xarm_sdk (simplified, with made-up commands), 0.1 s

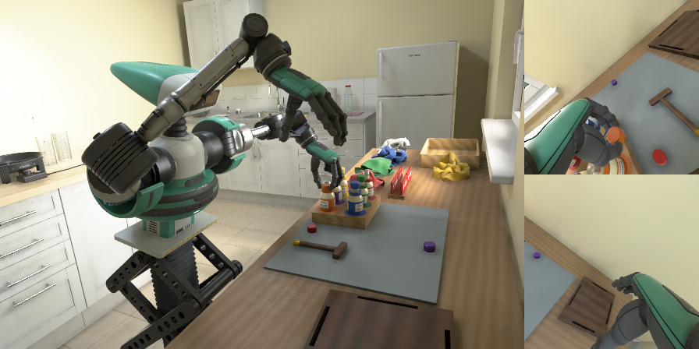R 534 -141 380, -1 0 -100, 100 0 -1, 96, tips 15 -12 123, 21 106 124, 4 106 125, -13 107 122, -28 104 102. L 431 231 157, 1 -1 -100, -100 4 -1, 23, tips 15 -27 124, 24 -65 126, 6 -65 125, -10 -42 56, -22 -42 51. Base. Camera 789 -793 509, -48 84 -27, 88 47 -8
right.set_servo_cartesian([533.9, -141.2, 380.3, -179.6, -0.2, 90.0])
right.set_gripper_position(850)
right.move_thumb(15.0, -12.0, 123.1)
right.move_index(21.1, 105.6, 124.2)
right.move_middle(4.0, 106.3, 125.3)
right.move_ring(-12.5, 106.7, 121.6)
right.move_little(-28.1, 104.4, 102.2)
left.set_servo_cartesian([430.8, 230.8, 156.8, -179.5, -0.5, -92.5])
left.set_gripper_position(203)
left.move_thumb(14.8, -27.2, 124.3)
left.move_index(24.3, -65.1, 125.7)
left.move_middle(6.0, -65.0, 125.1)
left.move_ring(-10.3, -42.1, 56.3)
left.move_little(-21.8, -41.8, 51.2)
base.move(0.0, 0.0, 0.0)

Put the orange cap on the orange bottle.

right.set_servo_cartesian([534.0, -141.3, 380.2, -179.6, -0.2, 90.0])
left.set_servo_cartesian([416.7, 279.7, 180.4, -179.8, -0.6, -90.7])
left.set_gripper_position(71)
left.move_thumb(16.8, -40.1, 121.3)
left.move_index(23.1, -57.7, 123.8)
left.move_middle(5.7, -61.2, 123.4)
left.move_ring(-10.6, -42.4, 56.0)
left.move_little(-21.2, -41.0, 51.8)
base.move(0.0, -0.1, 0.0)
